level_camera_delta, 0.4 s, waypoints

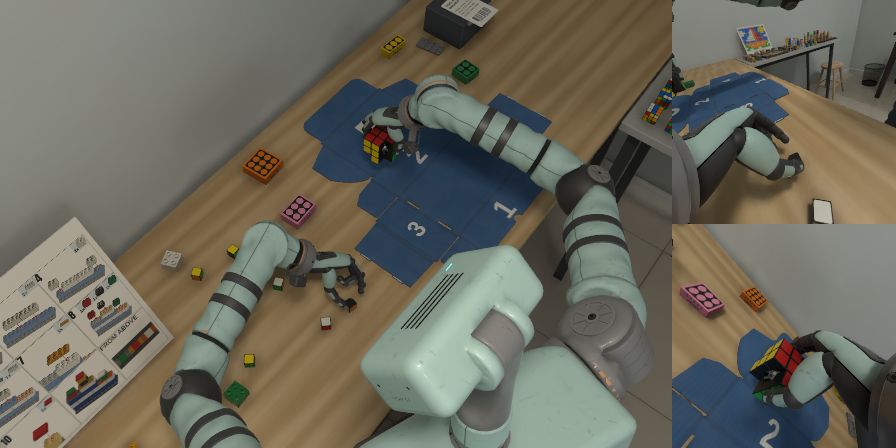R 85 1075 872, 0 100 0, -79 0 62, 50, tips 11 10 104, 20 72 105, 7 73 105. L 18 1148 576, 36 81 -46, -79 0 -61, 18, tips 13 -18 104, 13 -61 105, 5 -36 62. Base. Camera 1185, -1 84 54, 100 1 0

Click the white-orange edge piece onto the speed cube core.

R500500498500500500485t506545483i498476496m499476494 L497522496500499501492t500495500i500505500m500500500 B500500500
